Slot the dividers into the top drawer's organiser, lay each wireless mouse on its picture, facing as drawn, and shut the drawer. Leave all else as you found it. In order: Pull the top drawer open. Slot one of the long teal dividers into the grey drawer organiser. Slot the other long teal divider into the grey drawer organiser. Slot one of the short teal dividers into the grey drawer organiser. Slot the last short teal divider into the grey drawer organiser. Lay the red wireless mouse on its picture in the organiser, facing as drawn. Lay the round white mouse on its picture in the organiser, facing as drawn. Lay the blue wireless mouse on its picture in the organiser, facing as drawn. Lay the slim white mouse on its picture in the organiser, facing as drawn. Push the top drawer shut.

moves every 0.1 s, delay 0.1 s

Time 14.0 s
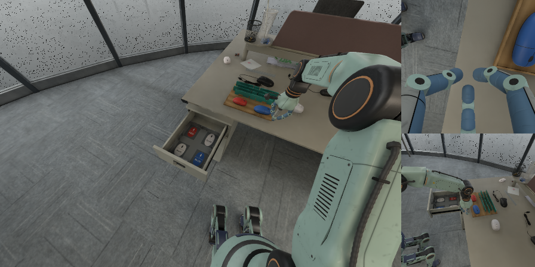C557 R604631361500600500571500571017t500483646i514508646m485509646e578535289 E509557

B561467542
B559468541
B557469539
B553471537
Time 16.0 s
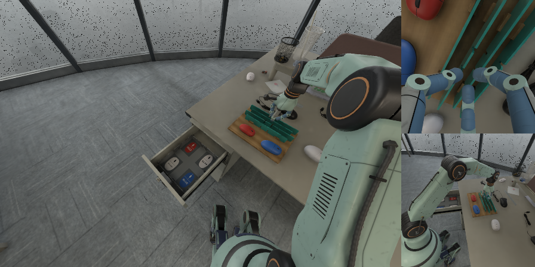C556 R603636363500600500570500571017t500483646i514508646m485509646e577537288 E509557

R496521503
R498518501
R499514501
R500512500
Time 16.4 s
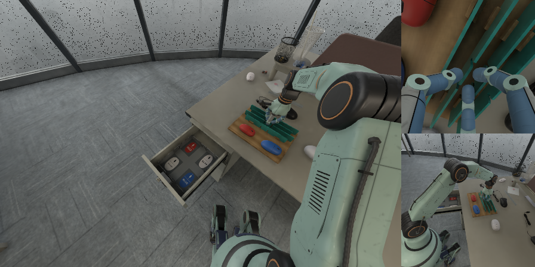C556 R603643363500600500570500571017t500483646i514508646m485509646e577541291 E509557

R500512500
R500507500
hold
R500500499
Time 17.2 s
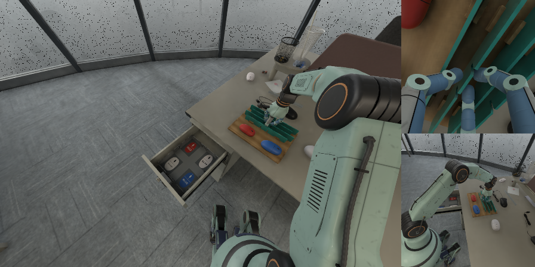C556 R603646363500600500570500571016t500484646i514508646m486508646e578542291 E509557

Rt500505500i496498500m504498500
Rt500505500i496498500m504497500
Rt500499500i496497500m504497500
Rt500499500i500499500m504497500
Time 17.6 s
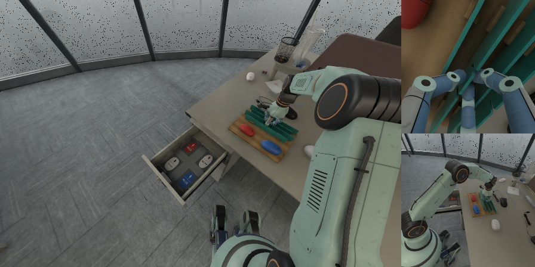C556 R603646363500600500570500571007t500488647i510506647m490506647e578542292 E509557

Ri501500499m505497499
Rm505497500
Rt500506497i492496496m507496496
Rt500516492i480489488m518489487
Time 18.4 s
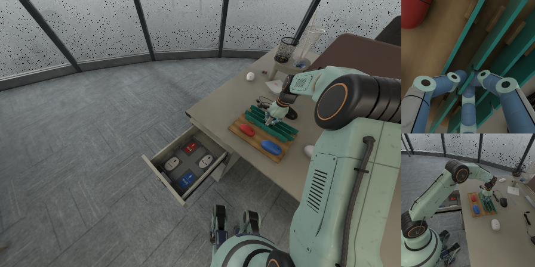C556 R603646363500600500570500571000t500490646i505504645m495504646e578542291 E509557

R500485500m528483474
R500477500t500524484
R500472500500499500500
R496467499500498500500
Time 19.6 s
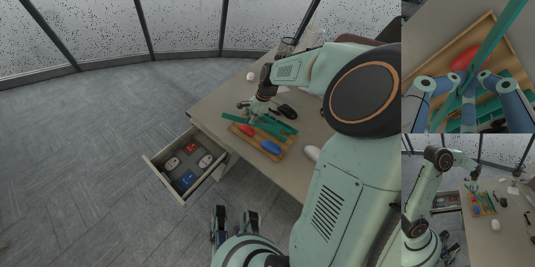C556 R563629352499600500527500596000t500490646i505504645m495504646e560523277 E509557

R440502482499478501500
R439502482499478502500
R439502481500478502500
R440501482500479501500
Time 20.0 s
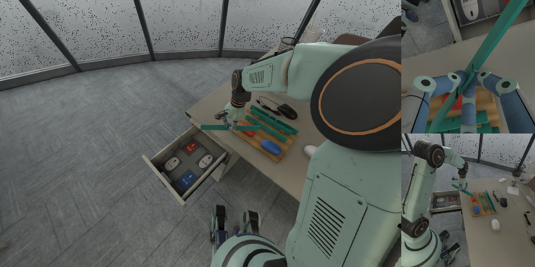C556 R537630345498600499495501600000t500490646i505504645m495504646e552521273 E509557

R439501482499478501500
R439502482499478502500
R440502482500478502500
R440502482500478501500
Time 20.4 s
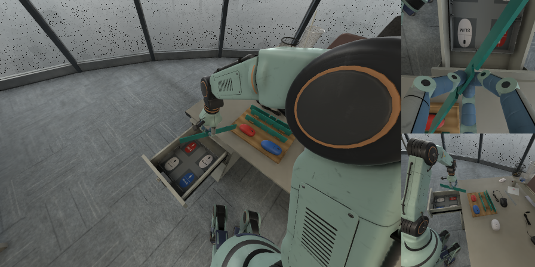C556 R507630336498600498459501591000t500490646i505504645m495504646e543521272 E509557

R440502482500479501500
R441502482500479502500
R445505483499479502500
R459518488499485501500
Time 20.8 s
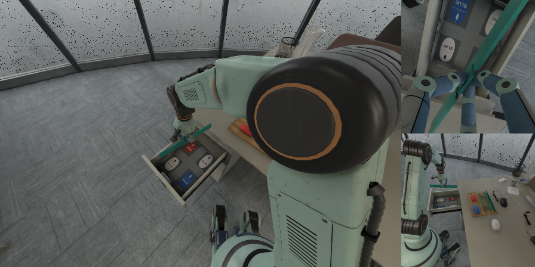C556 R485632330498600497435501576000t500490646i505504645m495504646e531524273 E509557

R476530493500492501500
R489522497
R497508499
hold
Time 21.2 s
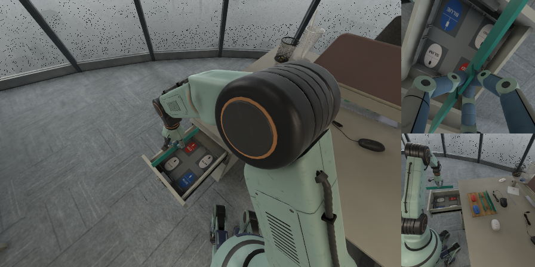C556 R478640328497600497429500571000t500490646i505504645m495504646e526529276 E509557

hold
hold
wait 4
R499522503
R500545507499500500500
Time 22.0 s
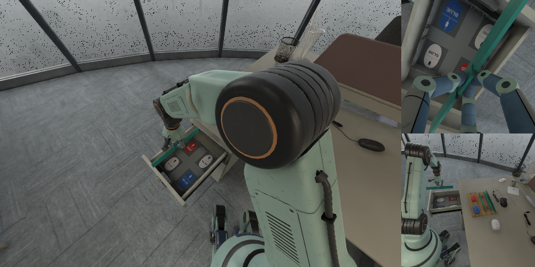C556 R478641328497600497430500571000t500490646i505504645m495504646e525530277 E509557

R505553512
R510548514
R512546513
R511544511
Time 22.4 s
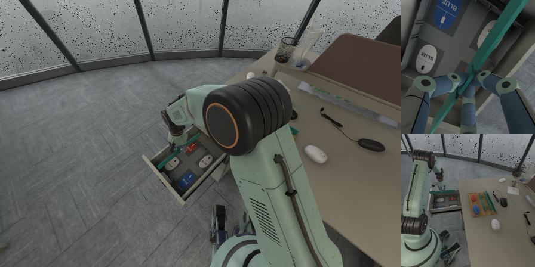C556 R481665334497600496429501571000t500490646i505504645m495504646e521543287 E509557

R507538507
R503535503
R501534501
R501531500
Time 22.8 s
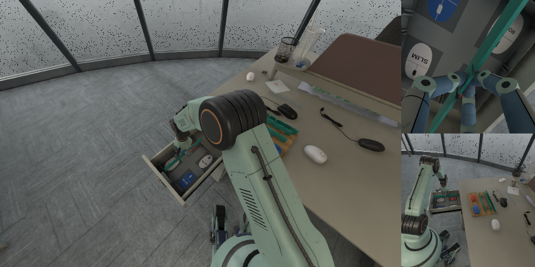C556 R483680336497600496429501571000t500490646i505504645m495504646e519554293 E509557

R500519500
hold
hold
hold
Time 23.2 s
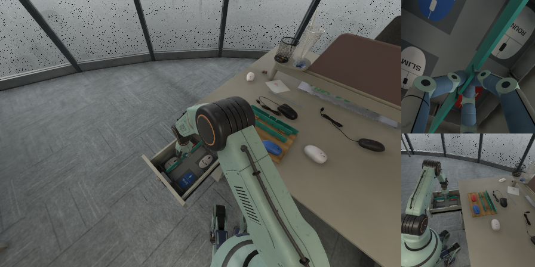C556 R483686336497600496430501571000t500490646i505504645m495504646e518557294 E509557

R500502499
R499505499
R499507499
R500506500
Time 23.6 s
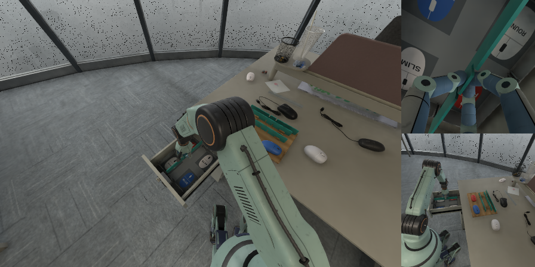C556 R483688335497600496430501571000t500490646i505504645m495504646e518558295 E509557

R501505500
R500505500
R500505500
R501505501t500521486
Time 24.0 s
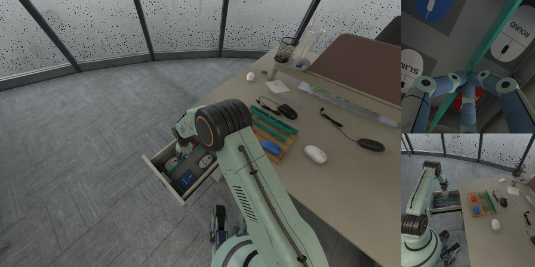C556 R483690335497600496430501571000t500493644i505502644m495502645e518560295 E509557

R502504502
R502503502t500500502i499500502m502500501
R501503501500500499500
R500504500501500498500t500501502i498500502m502500501
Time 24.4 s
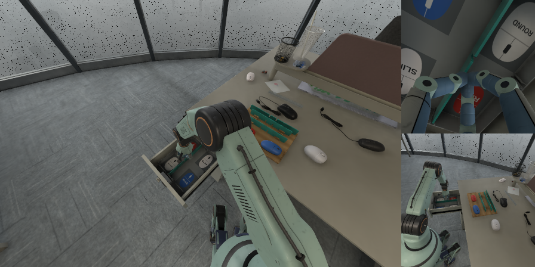C556 R484692336497600496429501571000t500491646i506503646m494503647e518561296 E509557

R499505499t500505500
R498504498501500499500t500505498i494497497m508496496
R499502499501500499500t500505497i493496496
Rt500505497
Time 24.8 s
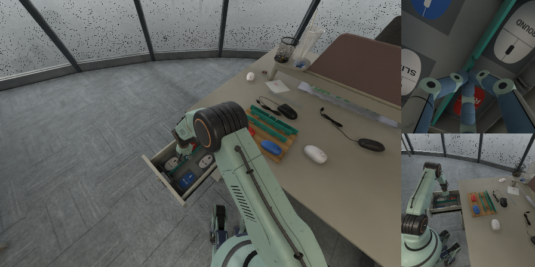C556 R483694336499600497429501571000t500492647i506504648m493503648e516562296 E509557

hold
hold
R502502498
R504504496m507496496
R503505497
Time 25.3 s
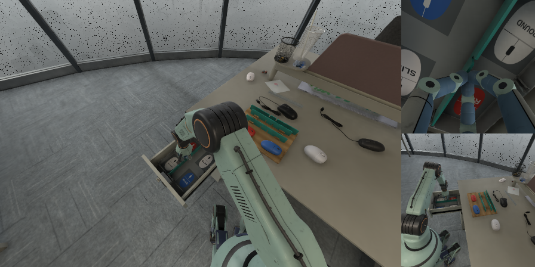C556 R484694335500600498430501571000t500492647i506503647m494503648e516562296 E509557

R501505499i494496497
R500506499
Rm505497497
Ri494497497
Rt500505498i495497497
R500503499t500504498m505497497
R501494499t500501498i500499498m501499498
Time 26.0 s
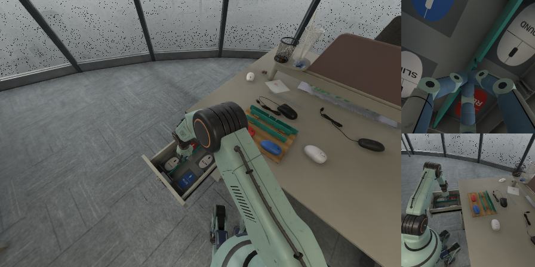C556 R484695335499600498429501571000t500492647i506503647m494503647e516563296 E509557

R500481499t500494499i507503499m493503499
R499461501t500489499i512506499m489506499
R500446500t500490500i511506500m489506500
R500440500m493505501
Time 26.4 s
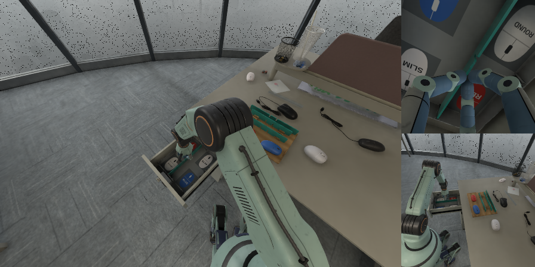C556 R484679335499600498429501571018t500482646i515507646m485507646e519551292 E509557

R500440500i503502501
R501441501
R503443502i499501500
R507448503m501500500
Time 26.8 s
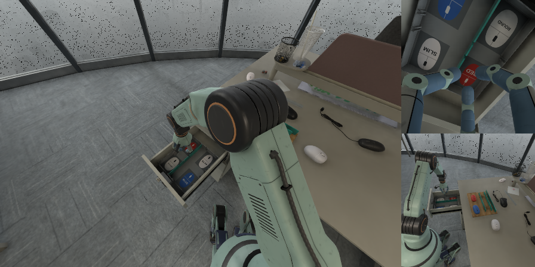C556 R485657335499600498430501571024t500480646i518509647m482510647e526536283 E509557

R513454504t500501500
R521461507499505500500
R528469510500510500500
R535477512500514499500
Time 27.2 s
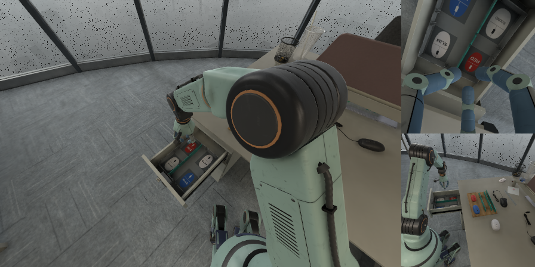C556 R492638337499600498433501574023t500481646i517510646m483510647e533527277 E509557

R542483513500518499500
R548491516500520500500
R554496518500521500500
R557499518500521499500
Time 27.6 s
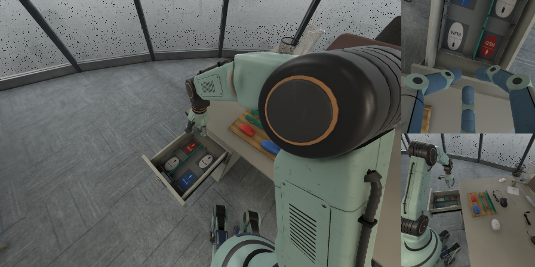C556 R511631343498600498456501590023t500481646i517510646m483510647e543524276 E509557

R557500518500520499500
R559500519500520499500
R558500519500520499500
R558500519500521499500
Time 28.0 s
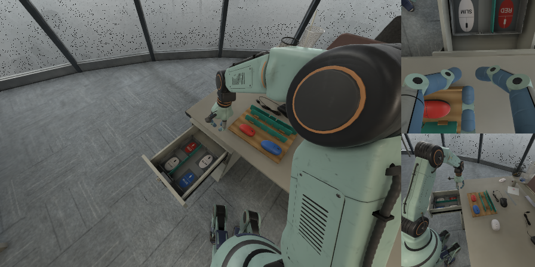C556 R540631352498600499489501599023t500481646i517510646m483510647e552525279 E509557

R557501518500520499500
R557501518500520499500
R558500518501520499500
R558500519501520499500
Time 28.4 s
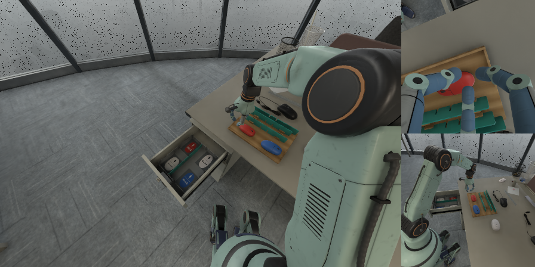C556 R562631358498600499516502599023t500481646i517510646m483510647e561529283 E509557

R559500519500521499500
R558501519500521499500
R556501518500520499500
R550501516500519499500
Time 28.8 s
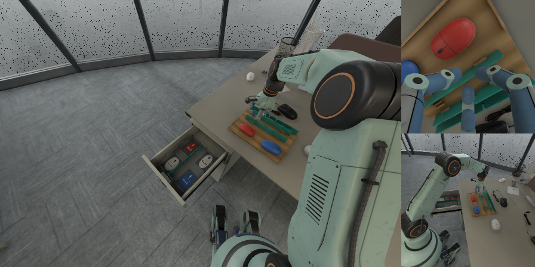C556 R587631366499600499545501589023t500481646i517510646m483510647e571537289 E509557

R547502515501520499500
R546507514501517499500
R543511513500512499500
R528509509500506499500
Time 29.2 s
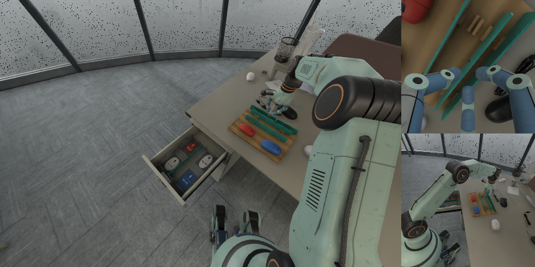C556 R608633372499600500567501574023t500481646i517510646m483510647e581548295 E509557

hold
hold
hold
hold
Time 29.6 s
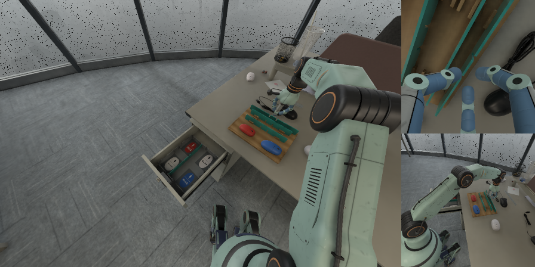C556 R613634373500600500569500572023t500481646i517510646m483510647e582550295 E509557

hold
R501511501t500502500i498498499m503498499
R502522502500501500500t500507497i491495496m509495495
R501522502t500502499i497498499m504498498
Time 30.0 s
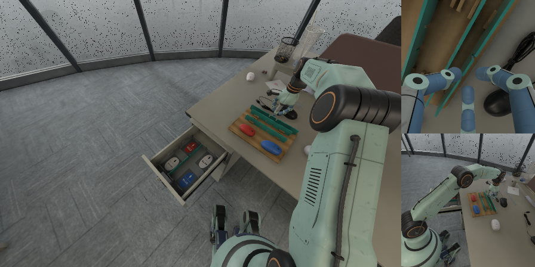C556 R613638374500600500570500572020t500482646i516509646m485509646e583553297 E509557

R500515501t500506497i492495496m509495496
R500513500t500499501i501501501m498501502
R500512499t500503499i496498498m503498499
R500508500t500505499i495497498m504497498
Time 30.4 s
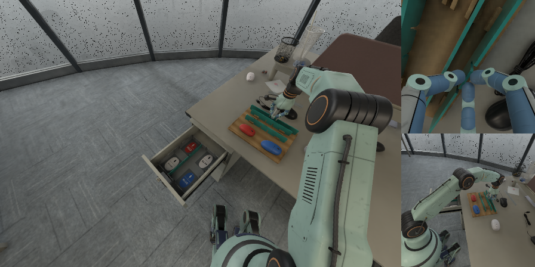C556 R613645374500600500570500571009t500486645i511506644m490506644e583555298 E509557

Rt500505498i495497498
Rt500503499i498499499m502498499
Rt500501500i501500501m500499501
Rt500502499i500499500m501499500
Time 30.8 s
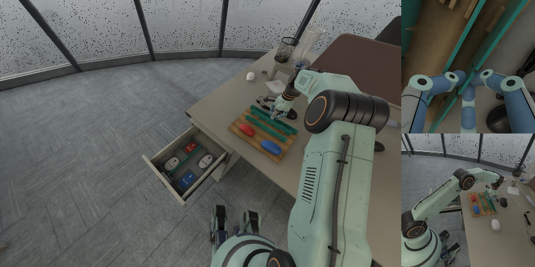C556 R613646374500600500570500571005t500488645i508506643m492505644e583555298 E509557

Rt500510495i490493494m511493493
Rt500519489i480487485m520487484
Rt500521487i478486482m523485481
R500499500t500521486i478486482
R500493500t500521487m522486481
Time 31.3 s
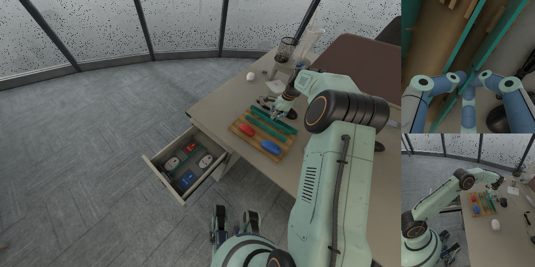C556 R613646374500600500570500571000t500490644i506504642m495504643e583555298 E509557

R500485500
R500477500
R500471500
R496468498500499500500m522486481
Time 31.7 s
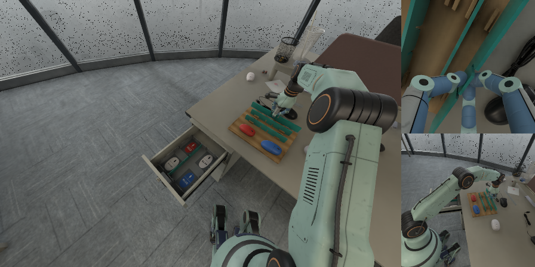C556 R613635374500600500570500571000t500490644i505504642m495504643e583552296 E509557

R489468495500496500500
R471478488500490500500
R454491481500484500500
R443499477500480501500
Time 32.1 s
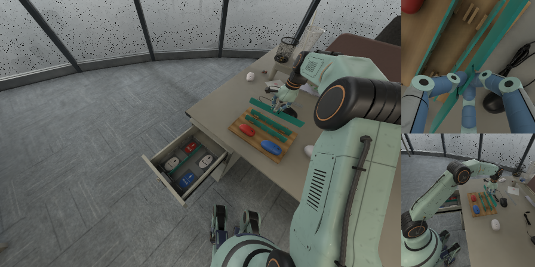C556 R601628369500600501559500580000t500490644i505504642m495504643e576540290 E509557

R441501475500479501500
R441501475499479501500
R443501476499480501500
R443501476499480501500
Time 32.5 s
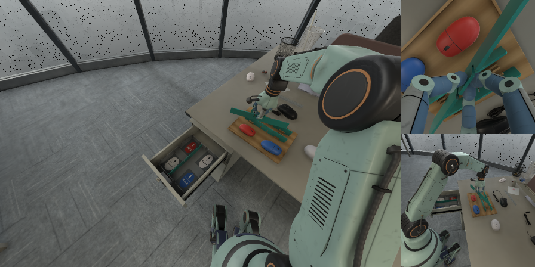C556 R572629358499600500528500596000t500490644i505504642m495504643e565528282 E509557

R443501476500480501500
R443501476500480501500
R442501476499480502500
R442502476499480502500
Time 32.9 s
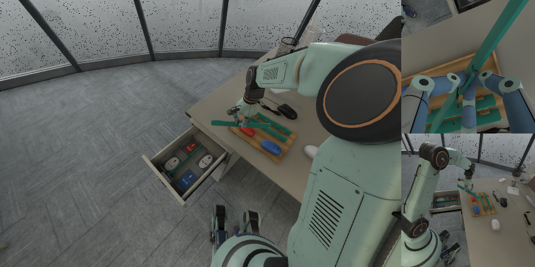C556 R550629349499600500501500600000t500490644i505504642m495504643e556522275 E509557

R443502476500480501500
R443501476500480501500
R442501476499480501500
R442501476499480501500
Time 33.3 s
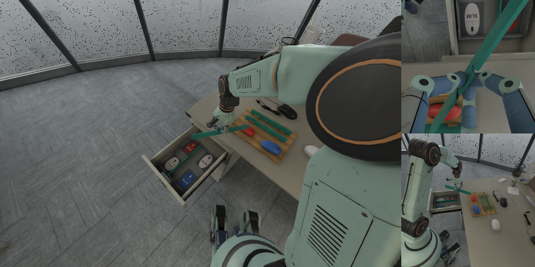C556 R522630337498600499468501595000t500490644i505504642m495504643e548519271 E509557

R444502476499480501500
R445503477500480502500
R449506479500480502500
R457511483499480501500
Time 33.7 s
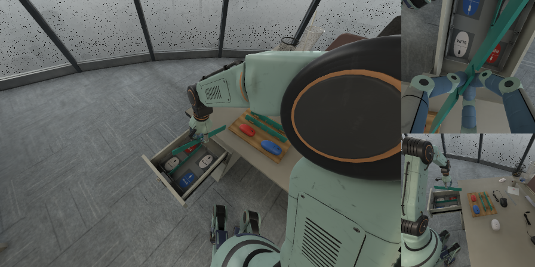C556 R501632329498600498444500583000t500490644i505504642m495504643e540520270 E509557

R463517487499481501500
R470527491500488501500
R478537494500495501500
R491548500
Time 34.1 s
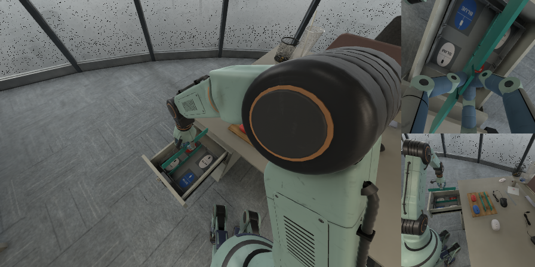C556 R487645325498600497429501571000t500490644i505504642m495504643e531526275 E509557

R501555506
R507559508
R508558507
R506551505
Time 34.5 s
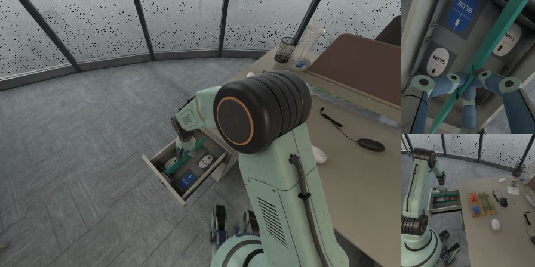C556 R490670328497600496429501571000t500490644i505504642m495504643e525539286 E509557

R504544503
R501539501
R500537499
R500522500
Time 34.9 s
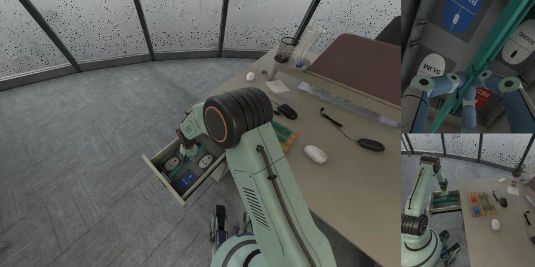C556 R490687328497600496429501571000t500490644i505504642m495504643e522551293 E509557

hold
hold
hold
R500500499500500501500
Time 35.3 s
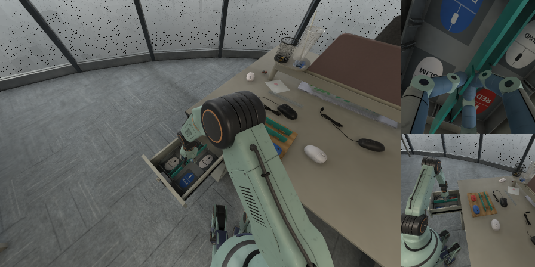C556 R490687328497600497429500571000t500490644i505504642m495504643e521552293 E509557

R501501498500501501500
R501503499
R500505500
R500506500
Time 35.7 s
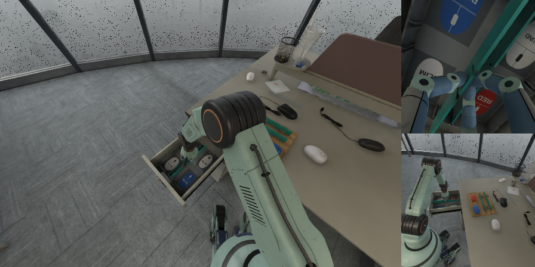C556 R491689328496600497430500571000t500490644i505504642m495504643e521553294 E509557

R500506500
R500505500
R501504501
R502503502
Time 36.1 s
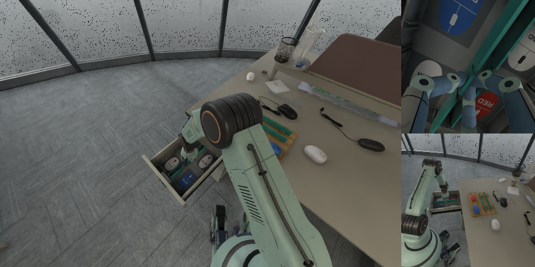C556 R491691328496600497430500571000t500490644i505504642m495504643e521555294 E509557

R502502502
R501503500501500500500
R500504500
R499504499501500499500
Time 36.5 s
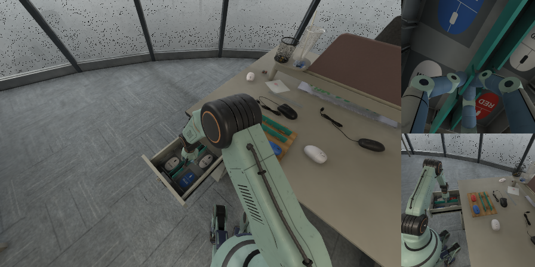C556 R491692328496600498430499571000t500490644i505504642m495505643e521556295 E509557

R499504498502500498500
R499503498
hold
hold
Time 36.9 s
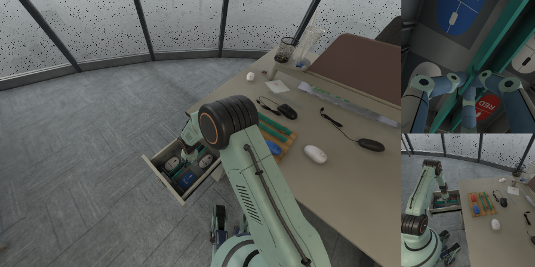C556 R491694328498600499430499571000t500490644i505504642m495505643e520556295 E509557

R500504500
R499508500500500499500
R499510500
R500509500
R500508500
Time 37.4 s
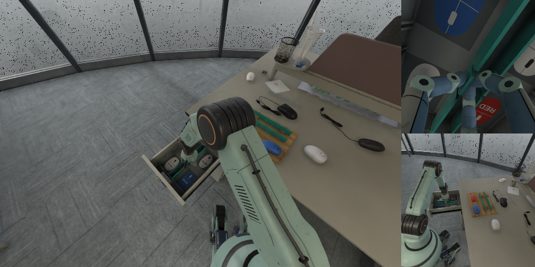C556 R491697328499600499430500571000t500490644i505504642m495505643e519560296 E509557

R500508500501500500500
R500507500
R500506500
R500503500
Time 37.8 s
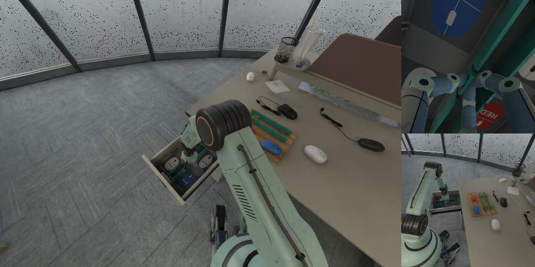C556 R491700328499600500430499571000t500490644i505504642m495505643e518562296 E509557

hold
hold
Rt500511495i488492492m512492492
Rt500499500i499500500m501500500
Rt500498500i502501500m498501500
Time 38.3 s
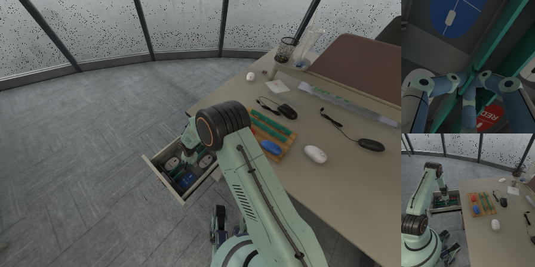C556 R491700328499600500430499571000t500490644i506505643m495505643e518562297 E509557

Rt500497500i503502500m497502500
Rt500498499
hold
hold
